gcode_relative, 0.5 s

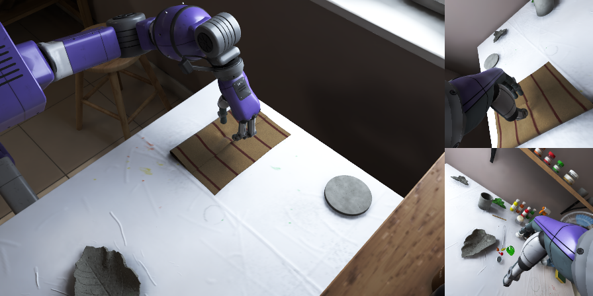R 419 34 1026, 0 0 -100, 100 0 0, 96, tips 15 -12 123, 21 106 124, 4 106 125, -13 107 122. L 384 552 808, -23 -1 -97, -97 -8 23, 33, tips 15 -23 124, 24 -70 125, 6 -71 126, -10 -40 66. Base. Camera 874 122 1552, -48 39 -78, 63 77 0

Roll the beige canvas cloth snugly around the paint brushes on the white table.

T2 G91 G1 X0.6 Y0.1 Z2.9 A0.3 B-2.5 C0.0 S32.4
